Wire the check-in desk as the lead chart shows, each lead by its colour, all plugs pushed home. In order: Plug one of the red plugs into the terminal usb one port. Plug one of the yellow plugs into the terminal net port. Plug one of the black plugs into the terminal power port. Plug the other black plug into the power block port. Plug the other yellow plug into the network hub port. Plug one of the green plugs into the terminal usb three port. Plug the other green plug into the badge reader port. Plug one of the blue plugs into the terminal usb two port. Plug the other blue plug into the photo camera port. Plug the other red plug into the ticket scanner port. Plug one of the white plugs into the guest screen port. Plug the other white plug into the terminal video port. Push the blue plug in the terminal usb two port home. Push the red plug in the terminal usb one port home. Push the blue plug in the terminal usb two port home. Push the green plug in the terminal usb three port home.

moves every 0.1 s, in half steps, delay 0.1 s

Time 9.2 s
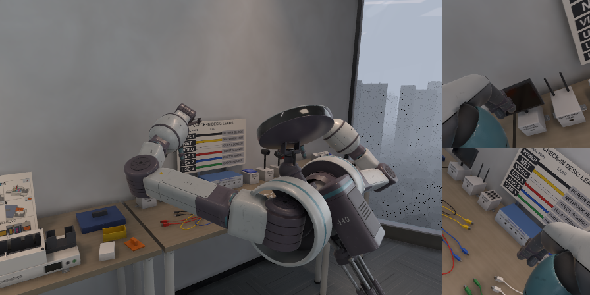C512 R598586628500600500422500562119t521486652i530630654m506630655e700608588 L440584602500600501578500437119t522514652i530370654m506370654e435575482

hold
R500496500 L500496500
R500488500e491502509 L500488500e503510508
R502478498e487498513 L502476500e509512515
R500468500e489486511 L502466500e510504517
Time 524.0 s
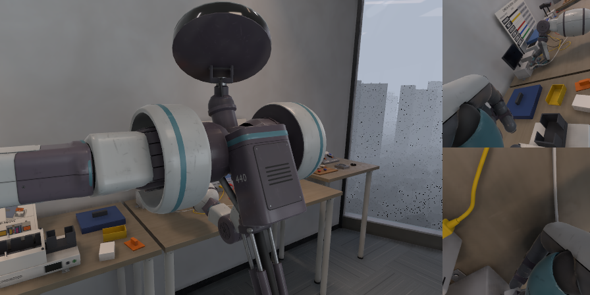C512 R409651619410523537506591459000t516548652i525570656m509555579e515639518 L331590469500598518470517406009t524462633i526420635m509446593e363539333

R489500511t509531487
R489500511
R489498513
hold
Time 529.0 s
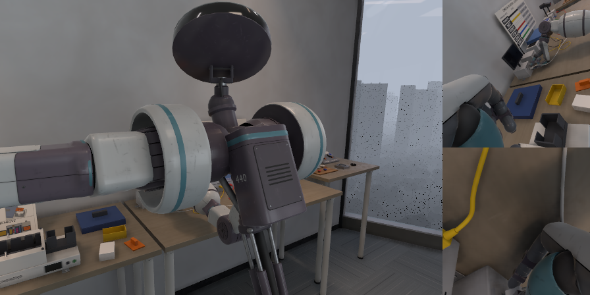C512 R409651619408514536495588452000t515549652i527571656m509555579e514640516 L331591469500598518470517406009t524462633i526420635m509446593e363539333

hold
R496498504498508500500t508516495i501477492
R496498498498520498500i501478492
R494498497498526498500
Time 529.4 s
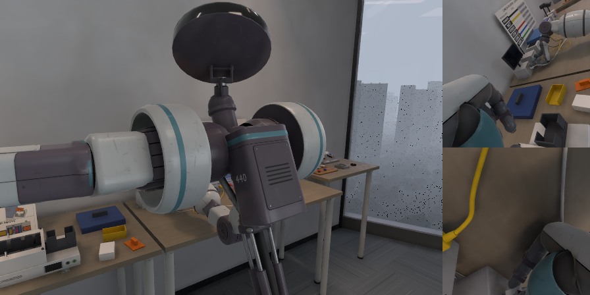C512 R409651619409515538494587452000t515549652i527571656m509555579e514640515 L331591469500598518470517406009t524462633i526420635m509446593e363539333

R492498497496528498500t508515496i502479493
R494496499496530498500t508514496
R492496499496530500500
R492498499496530500500
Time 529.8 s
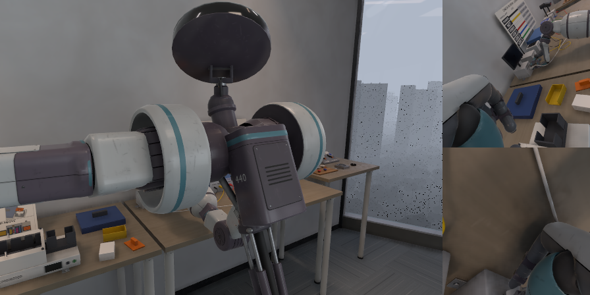C512 R409651619418518554486586451000t514549652i525571657m509555579e510643508 L331591469500598518470517406009t524462633i526420635m509446593e363539333

R490498497496530500500
R492496499498524498500
R496498504498514498500
hold
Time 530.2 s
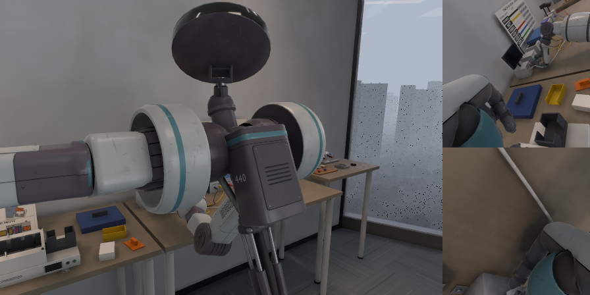C512 R408650618429520568478585452000t514548652i525571657m509555579e492640492 L330591469500598518470517406009t524462633i526420635m509446593e363539333

hold
Re483492490
hold
R499500506504502504500t509520493i503474490
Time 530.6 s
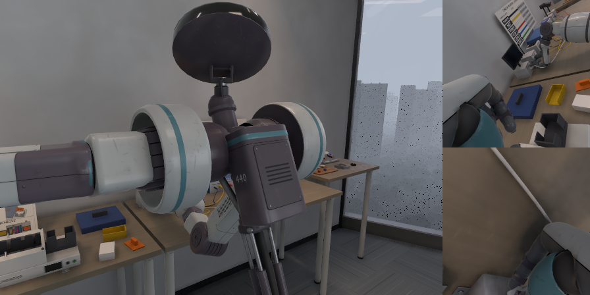C512 R408651618430520569477585452000t514549652i525571657m509555579e489638491 L331591469500598518470517406009t524462633i526420635m509446593e363539333

R501504508507502509500t509522493i504472489
R501506510507502509500
hold
R499500508t511522492i505472489
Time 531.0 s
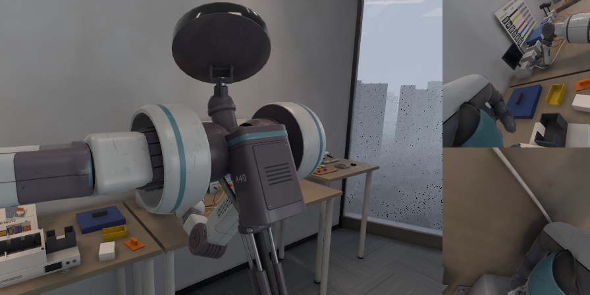C512 R409651619430515570473585455000t513549652i524571656m509555579e489639488 L331591469500598518470517406009t524462633i526420635m509446593e363539333

hold
hold
R499500510
hold
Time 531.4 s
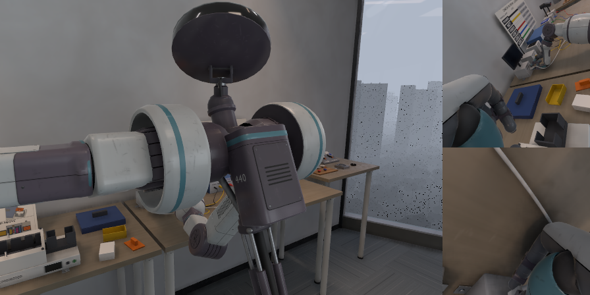C512 R408651619430515570473585455000t513550652i526571657m509555579e489639488 L331591469500598518470517406009t524462633i526420635m509446593e363539333

hold
Rt511525491i504467486
R497500512501502508500t511529488i505463483
R494500516503502514500
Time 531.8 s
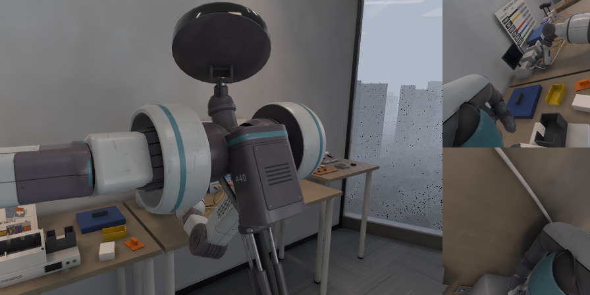C512 R408652619430513570471584455000t513551652i525571657m509555579e489639488 L331591469500598518470517406009t524462633i526420635m509446593e363539333

R492498515501502508500t512529488
R491494513500500500500
R491490513499500492500
R490490515497502488500
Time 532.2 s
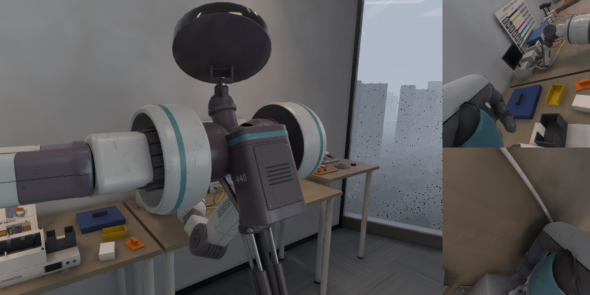C512 R408652620429512569470583454000t512551651i525571657m509555579e489639488 L331590469500598518470517406009t524462633i526420635m509446593e363539333

R490490515497502490500
R488492515
R490496515504502502500
R490498515505502509500
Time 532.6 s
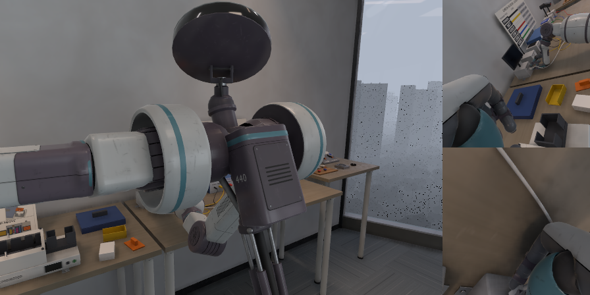C512 R408651620430518569475584452000t512551651i525571657m509555579e488638491 L331590469500598518470517406009t524462633i526420635m509446593e363539333

hold
R491496513
hold
hold
